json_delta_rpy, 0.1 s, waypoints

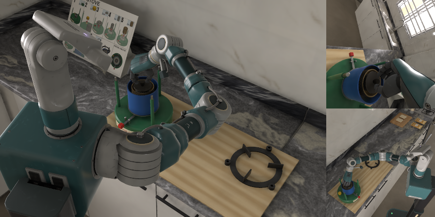R 643 19 221, 31 8 -95, -25 97 0, 23, tips 15 28 124, 21 66 125, 4 66 125, -13 66 121, -27 69 109. Base. Camera -463 -373 1150, 71 20 -68, 26 -96 0

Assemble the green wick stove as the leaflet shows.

{"arm": {"position": {"x": -1.3, "y": -8.1, "z": 36.0}, "rotation": {"roll": -0.4, "pitch": 0.0, "yaw": -4.3}, "grip": 0.28, "thumb": {"thumb_x": 0.0, "thumb_y": -2.1, "thumb_z": 0.0}, "index": {"index_x": 0.0, "index_y": 1.9, "index_z": 0.0}, "middle": {"middle_x": 0.0, "middle_y": 1.8, "middle_z": 0.0}, "ring": {"ring_x": 0.0, "ring_y": 2.2, "ring_z": 0.0}, "little": {"little_x": 0.0, "little_y": 2.2, "little_z": 0.0}}, "base": {"forward": 0.3, "left": 0.6, "turn_left": 0.0}}
